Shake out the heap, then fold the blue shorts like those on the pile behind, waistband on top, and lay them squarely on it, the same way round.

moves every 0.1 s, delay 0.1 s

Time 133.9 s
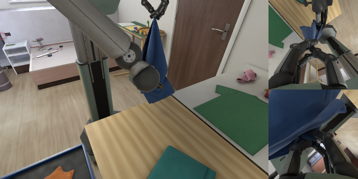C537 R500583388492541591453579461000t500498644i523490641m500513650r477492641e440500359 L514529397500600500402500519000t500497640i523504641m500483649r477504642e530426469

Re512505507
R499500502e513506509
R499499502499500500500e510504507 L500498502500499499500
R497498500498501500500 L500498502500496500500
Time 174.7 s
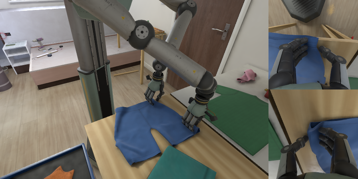C537 R571649371498600495412496453029t500477644i523523646m500524646r477525646e502542381 L525650418494600496589507546031t500525644i523477647m500477646r477476647e567534470

R495504500t500498501i500501500m500500501r500501500 L498501500i500501500m500501500r500501500
R494504500t500503500i500498500m500498500r500498500 L497502499t500495498i500504499m500503499r500504499
R493503499t500511497i500494499m500494498r500494499 L496502499t500487496i500507498m500507498r500507498
R493502499t500512496i500493498m500493498 L495501498t500486495i500507498m500507498r500507498
R493502499t500518493i500490497m500490497r500490498 L496500499t500483494i500509498m500509498r500509498
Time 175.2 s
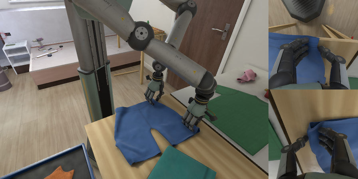C537 R571649371498600495412496453025t500479644i523521646m500522646r477523646e501543379 L525650418494600496588507546024t500522644i523480646m500480646r477480646e566535469

R494501500t500516494i500491498m500490498r500491498 L497500499t500485494i500509498m500509498r500509498
R495501500i500492498m500491498r500492498 L496500499t500488496i500508498m500508498r500508498
R495500500t500508498i500494499m500493499r500493499 Lt500491497i500507498m500508498r500507498
R495500500t500506498i500495499m500493498r500494499 L497499500i500506498m500508498r500506498
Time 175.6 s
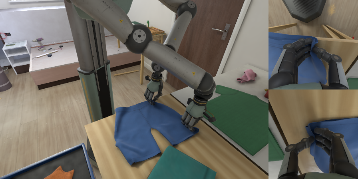C537 R569649370498600495412495453000t500495638i523511643m500513644r477513643e499545378 L524650417494600496588507546001t500506638i523489644m500487644r477490644e566535468

R495500499t500507498i500496500r500495500 L496499499t500493498i500505499m500509498r500505499
R494500499t500508497i500497500m500491498r500496500 L496500499
R494500499i500497500r500496500 L497500499t500492497i500503500m500510497r500504499
Rt500509496m500490497 Lt500491496i500504500m500511497r500504499
